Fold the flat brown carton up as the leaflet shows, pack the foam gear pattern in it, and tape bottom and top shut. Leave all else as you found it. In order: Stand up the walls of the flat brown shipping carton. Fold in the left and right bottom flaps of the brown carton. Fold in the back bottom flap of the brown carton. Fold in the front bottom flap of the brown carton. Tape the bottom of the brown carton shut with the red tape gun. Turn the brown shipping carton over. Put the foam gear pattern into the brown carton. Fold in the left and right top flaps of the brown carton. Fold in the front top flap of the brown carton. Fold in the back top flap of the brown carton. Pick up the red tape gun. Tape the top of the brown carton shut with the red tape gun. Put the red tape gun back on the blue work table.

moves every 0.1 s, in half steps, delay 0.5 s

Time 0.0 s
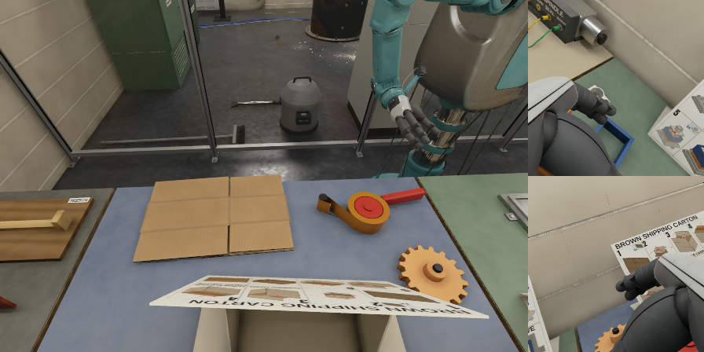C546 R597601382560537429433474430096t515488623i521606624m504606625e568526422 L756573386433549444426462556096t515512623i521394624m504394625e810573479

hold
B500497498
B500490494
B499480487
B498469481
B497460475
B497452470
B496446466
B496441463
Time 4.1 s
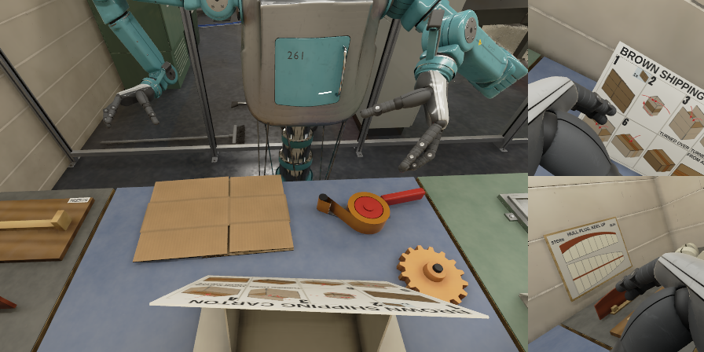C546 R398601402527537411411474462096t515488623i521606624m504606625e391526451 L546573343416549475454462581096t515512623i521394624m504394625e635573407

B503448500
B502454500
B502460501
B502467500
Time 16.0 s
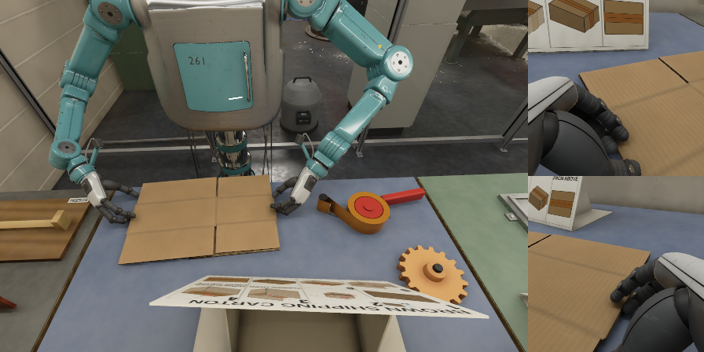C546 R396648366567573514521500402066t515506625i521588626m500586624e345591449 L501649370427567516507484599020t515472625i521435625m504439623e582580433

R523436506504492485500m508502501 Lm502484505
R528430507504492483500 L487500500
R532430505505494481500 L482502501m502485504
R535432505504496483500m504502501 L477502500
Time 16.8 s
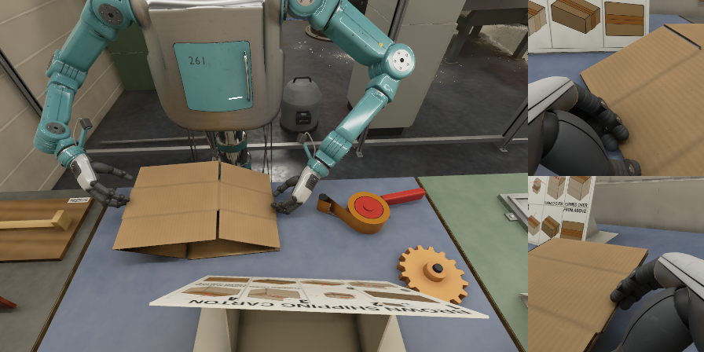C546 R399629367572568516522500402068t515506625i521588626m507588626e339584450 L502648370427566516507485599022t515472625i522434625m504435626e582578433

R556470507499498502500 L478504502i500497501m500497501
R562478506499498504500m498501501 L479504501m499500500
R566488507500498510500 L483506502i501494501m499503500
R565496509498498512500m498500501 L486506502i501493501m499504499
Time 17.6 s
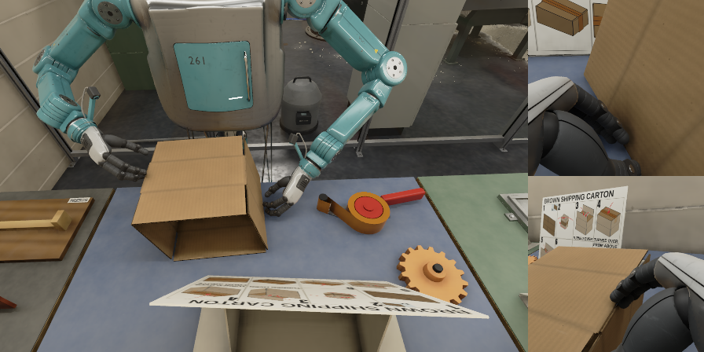C546 R419608368577562517523499403068t515506625i521588626m508589625e336580444 L495648370426566515507485599025t515472625i520439625m506426628e579584433

hold
Li500499501m499502500
R517504504498498506500
R549508506496498517500 L500500500
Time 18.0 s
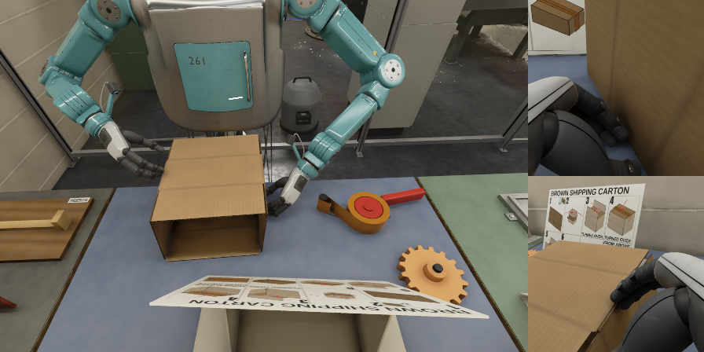C546 R427607369573566517523500403068t515506625i521588626m506589626e339585440 L494648369426565516508485599025t515472625i521433625m505431626e578585433

R573512508495500529500 L509500502i501500500
R581516508491500539500m500500499 L526498503i501501499
R573518508489500542500 L540494504i500502499
R562516506489500540500 L552490506i499502499m500499500
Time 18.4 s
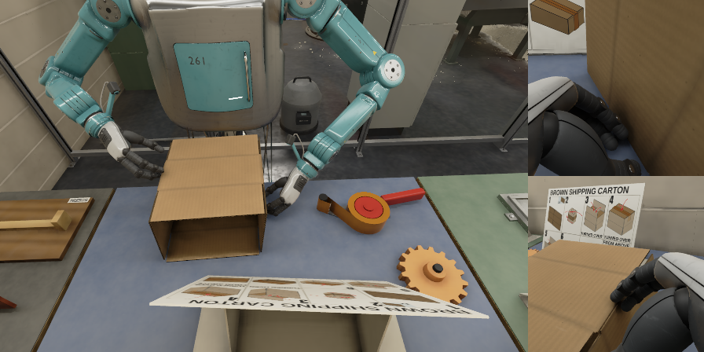C546 R427607369573566517523500403068t515506625i521588626m503588626e339585440 L494648370426565516508485599024t515472625i521432626m504434625e578585433

R552514506491500537500m501500500 L559488506
R547516505493500531500 L567482505
R545520505494500523500 L575474506
R539520506495500519500m501500501 L571472508
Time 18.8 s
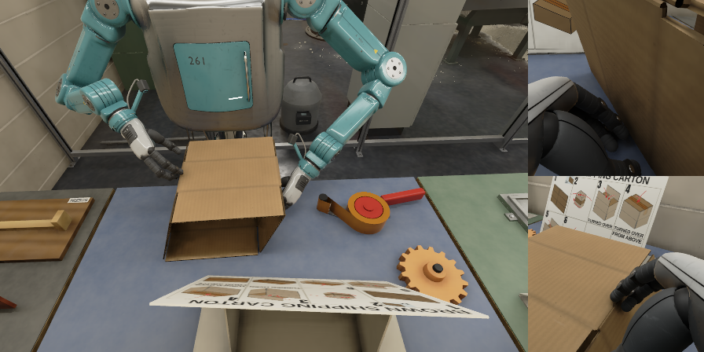C546 R440611371558580515524501403068t515506625i521588626m503588625e352597430 L496648370426566516508485598023t515472625i522432626m504436625e580583433

R533518503496500515500 L562474506
R522512502498500509500 L542482503
R510506500 L517492501
L503498500
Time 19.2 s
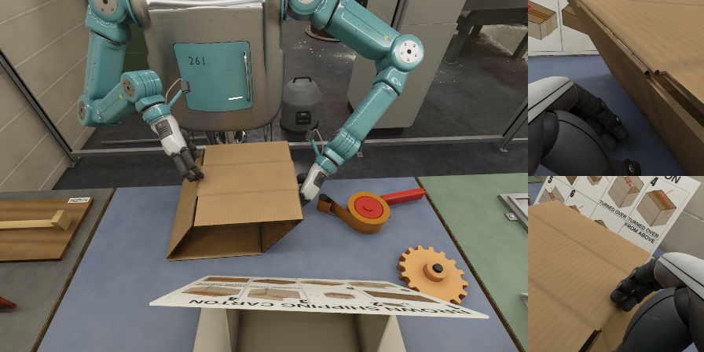C546 R451615372534593508523500403067t515506625i521588626m503588625e370605419 L509645371426566516507485599022t515472625i521434625m504435625e586572433

hold
hold
hold
hold
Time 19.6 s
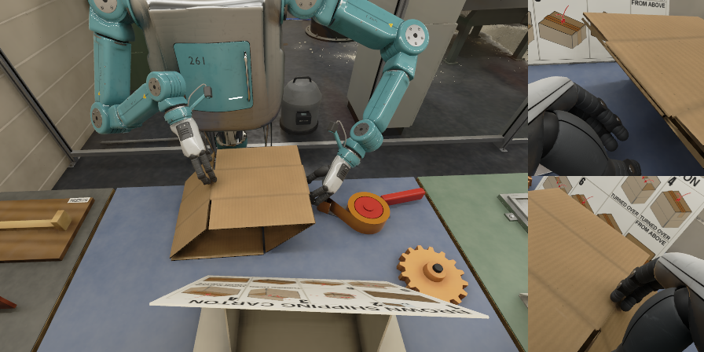C546 R458618373524597505523500403067t515506625i521588626m504588625e380607416 L522640373426566516508485598022t515472625i521434625m504435625e590566440

hold
hold
hold
hold
Rm500501500
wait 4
Rm500501499
hold
hold
Rm500499501
Rm500499501
hold
hold
R478488498503500490500 L500486500
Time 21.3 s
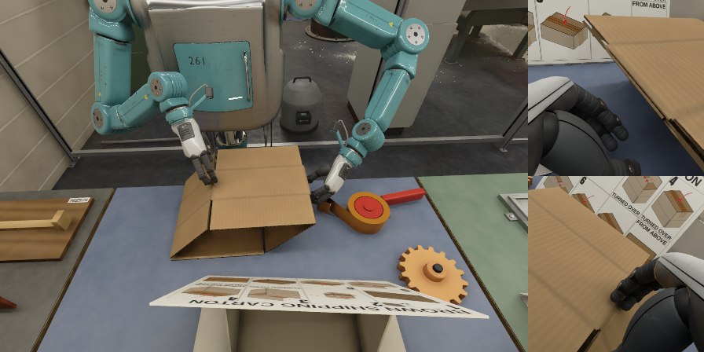C546 R458618373524597505523500403068t515506625i521588626m504588625e380607416 L523640372426565516508485598022t515472625i521434625m504435625e590566441

R453474495506500477500 L500472500
R431472493510498462500 L499460502
R421474493513498449500 L497456500
R415476491514500444500 L490456500
R412480491513500446500 L478458498
R413486490510502459500 L465464495
R416490489507502469500 L457468493
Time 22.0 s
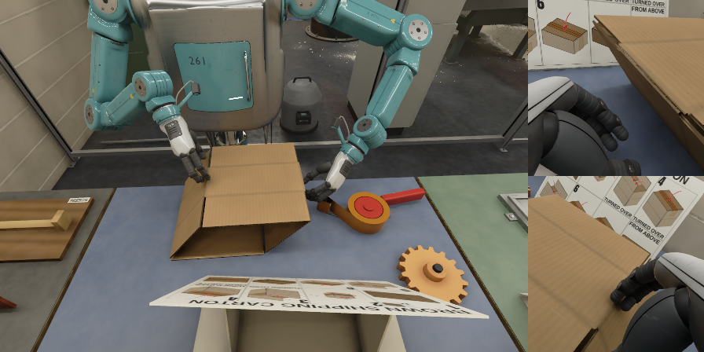C546 R452615372535593508523500403068t515506625i521588626m504588626e373606418 L523636373426565516508485598022t515472625i521434625m504435625e591564441

R431494490505500481500 L458474495500496500500
R444498493503502487500 L467480497500492500500
R458500495 L478488495502486501500
R467502497501500496500 L488498496502482501500
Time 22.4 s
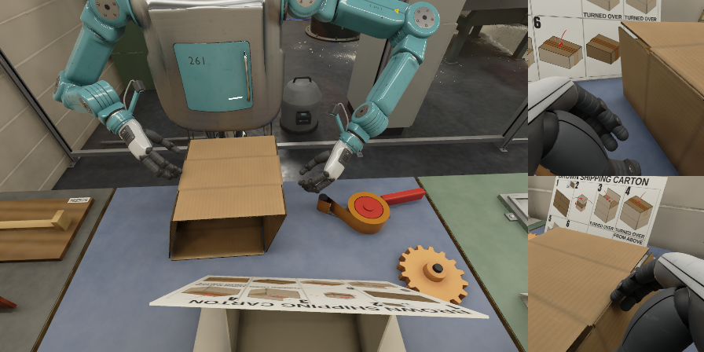C546 R435609371567572517524500403067t515506625i521588626m504588626e348594434 L519627372426566516508485599022t515472625i521434625m504435625e593557440

R474502497 L492502494499480502500
R478502498 L492502494499478502500
R483502499 L492502494502478501500
R483502499 L492500494502478501500
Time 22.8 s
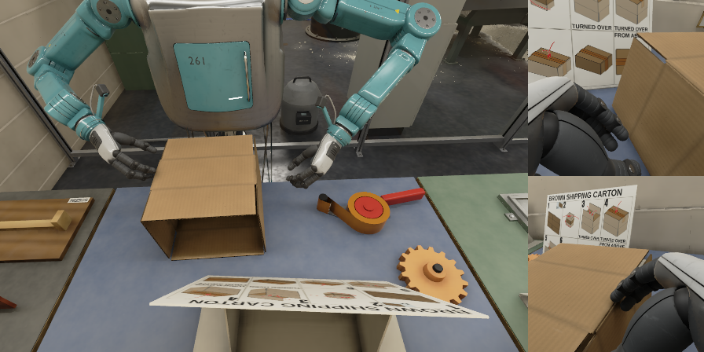C546 R422608369576563518523500403067t515506625i521588626m504588626e335579441 L512622371426566514505485599022t515472625i521434625m504435625e592557438

R477504497 L492500494499478502500
R470504496 L492502494499478502500
R460506496504500498500 L492502494500480500500
R453508495509500495500 L492502494500480500500
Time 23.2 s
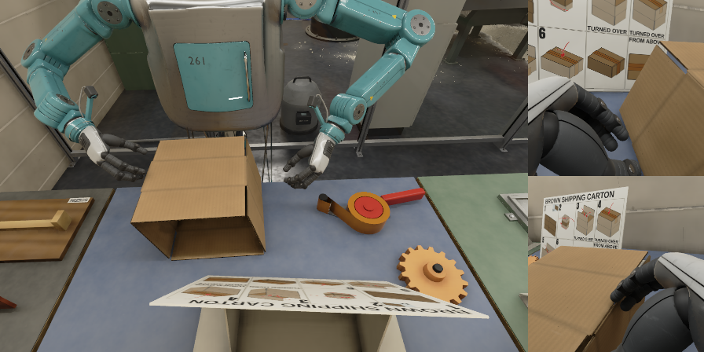C546 R416608368577561518523500403067t515506625i521588626m504588626e332575443 L509622370424565502489484598022t515472625i521434625m504435625e592561441

R455514492522502482500 L491502495500478500500
R465516490537504470500 L491502495500478500500
R477518487548504462500 L492502494500480500500
R483522486556504455500 L492502494502480501500e477536510
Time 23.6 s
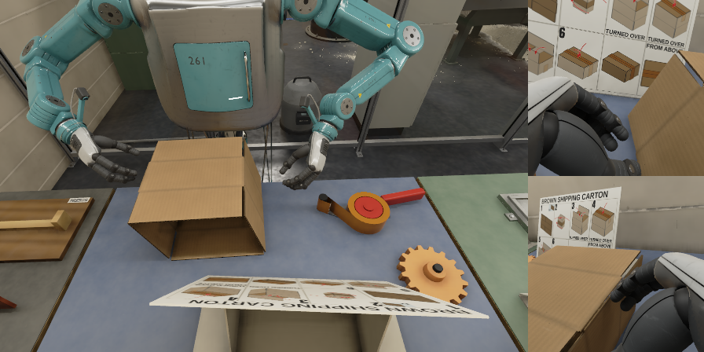C546 R411608368577561518523500403067t515506625i521588626m504588626e332573444 L508622368424564491476484596022t515472625i521434625m504435625e589569444

R486524489559504452500 L491502495500478503500e474536510
R486524492559504452500 L491502495499478502500e470540512
R488524493560504454500 L491502495500480500500e466544511
R489524491559504455500 L491500495500480500500e465542508
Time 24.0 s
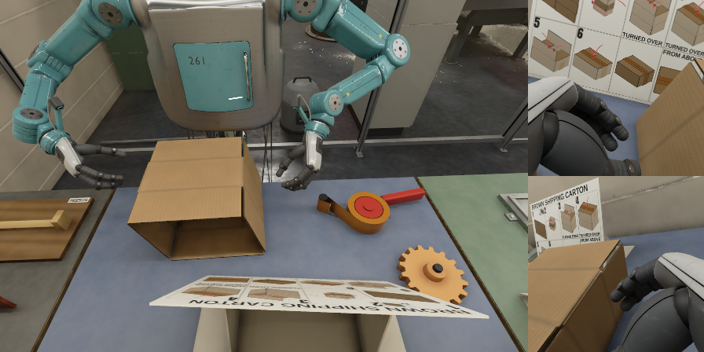C546 R402611366586543528523516404067t515506625i521588626m504588626e333577445 L506622366426564478459484590022t515472625i521434625m504435625e585577448

R491522492550504460500 L492502494500482500500e467536506
R493516497541502469500 L494502495502486501500
R496510499525500482500 L496500499502492501500
hold
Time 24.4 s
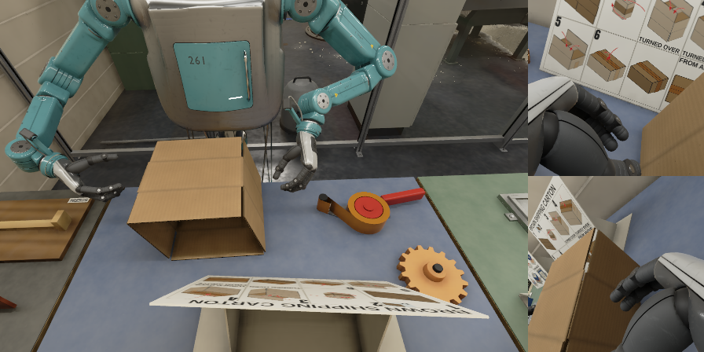C546 R399614364594502534530543415067t515506625i521588626m504588626e340586438 L505623365430563468447483583022t515472625i521434625m504435625e579586450

L500500500
hold
R504502501 L498502499
R526510500498494506500 L488514498
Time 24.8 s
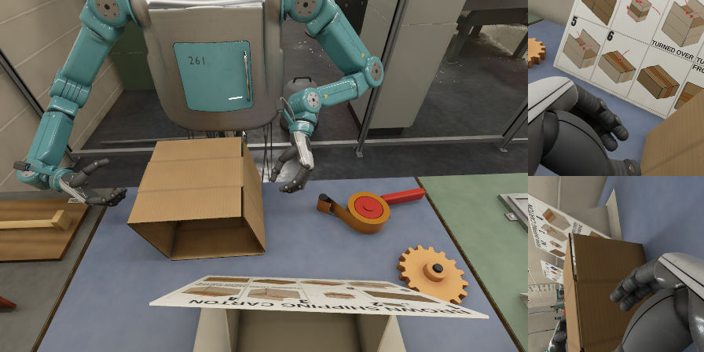C546 R397616363589462525544561435067t515506625i521588626m504588626e346592434 L503623363434563460437482576022t515472625i521434625m504435625e572593452

R548522500496488512500 L480528497
R566528501492484517500 L472536493
R573528502492484517500 L467536494
R561520500496488512500 L467526497498502499500
R546510504498492506500 L470514496
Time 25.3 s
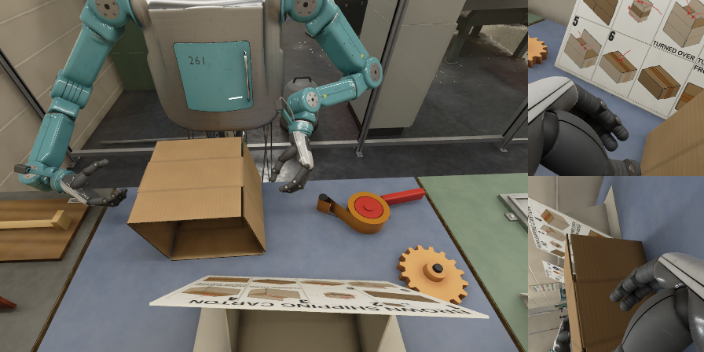C546 R397617363588459524546563437067t515506625i521588626m504588626e347593433 L503623363434563459436482575022t515472625i521434625m504435625e571594452

R533504503 L474504497500500500500
R523498500502500501500 L480498497
R522478492509500502500 L493482492
R527458483520500501500e484484485 L507464485t502507501e516492474
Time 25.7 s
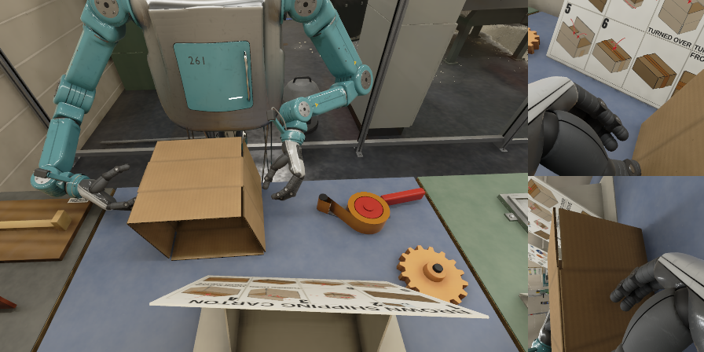C546 R408622363589468534546564439067t515506625i521588626m504588626e350595429 L498629362434563459436482575022t515472625i521434625m504435625e565600452

R533444472532500502500i500505500 L519448477t503509502
R538440466542500503500 L528442471t504510502
R540442463544500502500i500505499 L531446468500502500500t504511503
R538450462547500502500i501505499m500501500 L531454468t505511503
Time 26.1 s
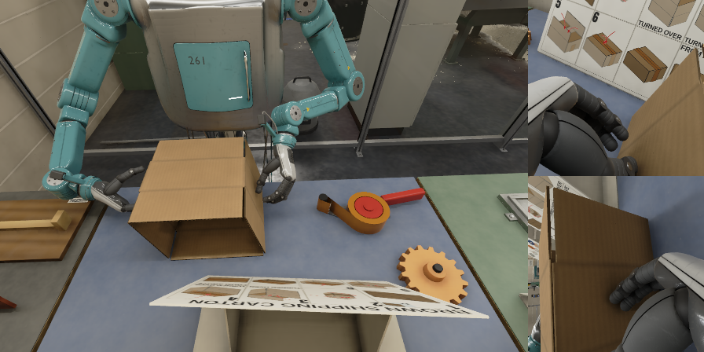C546 R417624364588472538546566440066t515506625i521585626m504588626e353596427 L492631361435563459436483575017t514466623i521434625m504435625e560603451

R538458462547500502500i501505499 L529460470500502503500t506512503
R540462460547500502500i501505500 L528464471500502503500t506511502
R540468460547500502500 L527470470t507511502
R538476462547500502500m500502500 L527476470e520474478
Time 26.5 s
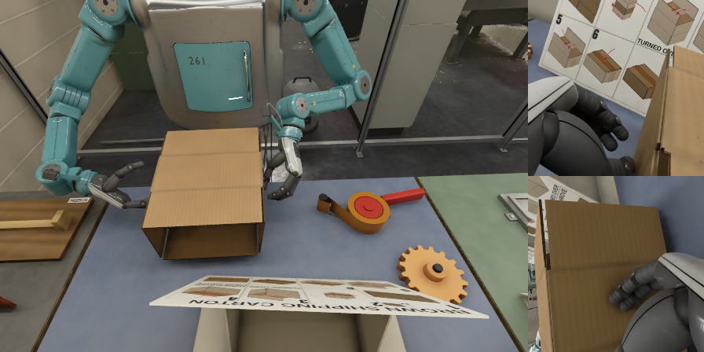C546 R423614358589467531544578455066t515506625i521586626m504587625e350592422 L497622357435564459436483575017t513467623i521434625m504435625e564600445

R539482464548500500500 L524478470t507511502
R538484466548502500500i501504500m499502500 L523482472499502502500
R533490468546502501500 L519488477
R529496470546500501500 L515492481t506511501
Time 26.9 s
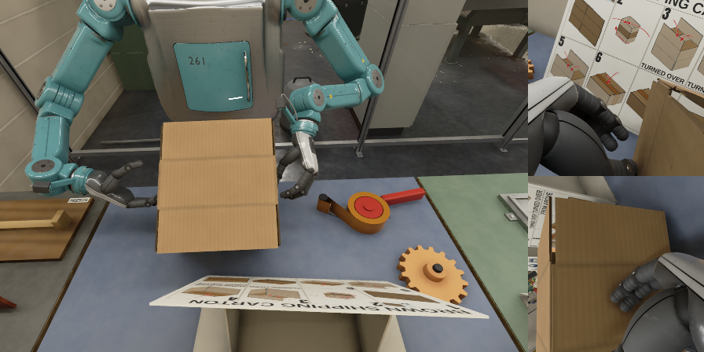C546 R430604348591462518541590484067t515506625i521587625m504587625e351589413 L504613350434564460437483576020t513470624i521434625m504435625e570595439

R526502474548500500500m500502501 L511498483
R524506476548502500500 L510502485t506511501
R522512479547502499500m500501501 L506506487
R518520484546500501500 L502512491
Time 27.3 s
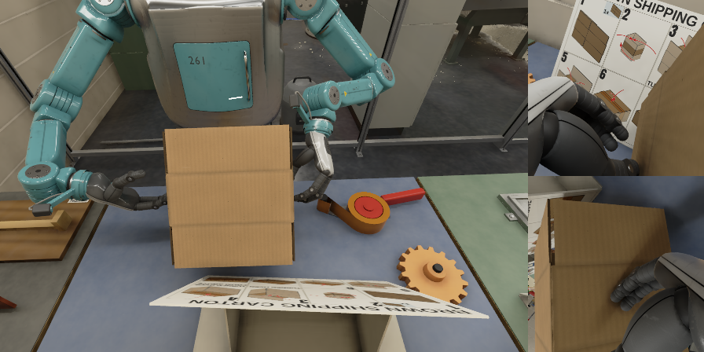C546 R437600340592460503539591515067t515506625i521588625m504588625e357586403 L511609344434564460438483576021t514471624i521434625m504435625e575589436

R513528487546500501500 L497522495t506510502
R510532490540502501500i500503501 L494528498
R509532495527502498500m500502501 L493530499
R510528498512502497500 L492528501
